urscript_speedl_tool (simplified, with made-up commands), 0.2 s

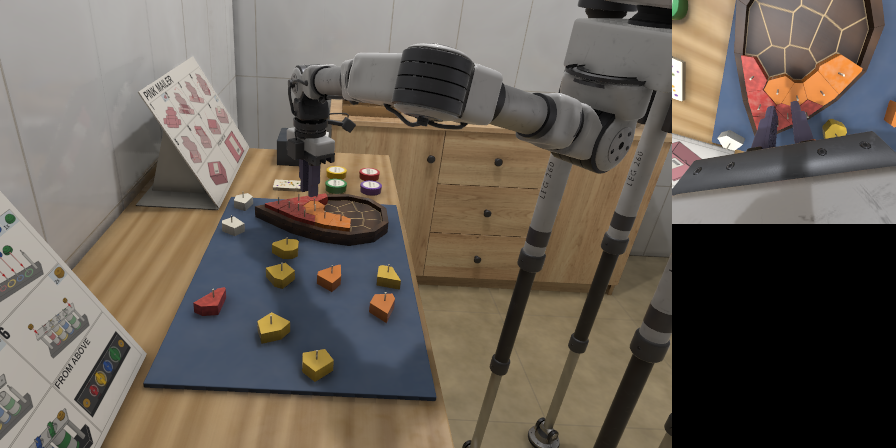R -35 440 981, 1 100 0, 59 0 -80, 20. Base. Camera 531, 2 47 88, 100 -5 0

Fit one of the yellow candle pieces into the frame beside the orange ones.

speedl(in_tool([-0.172, 0.138, 0.001, 0.00, 0.00, 0.00]), a=5)
rq_move(208)
set_base([0.000, 0.000, 0.00])
